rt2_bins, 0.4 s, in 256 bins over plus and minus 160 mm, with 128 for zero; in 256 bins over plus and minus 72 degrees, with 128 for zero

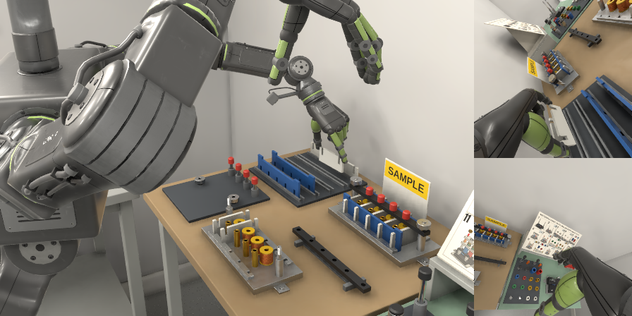R 425 -219 1335, 0 0 -100, 100 0 0, 96, tips 15 -12 123, 21 106 124, 4 106 125, -13 107 122, -28 104 102. L 612 367 943, 21 10 -97, -42 91 0, 60, tips 15 4 125, 15 -97 125, 6 -45 64, -10 -42 58, -22 -41 52. Base. Camera 251 -884 1542, 8 90 -43, 99 -11 -3

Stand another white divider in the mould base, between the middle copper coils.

0 128 128 128 128 128 128 0 128 128 128 128 128 128 128 128 128 128 128 128 128 128 128 93 88 144 127 128 155 136 128 128 128 128 128 128 128 128 128 128 128 128 128 128 128 128 128 128
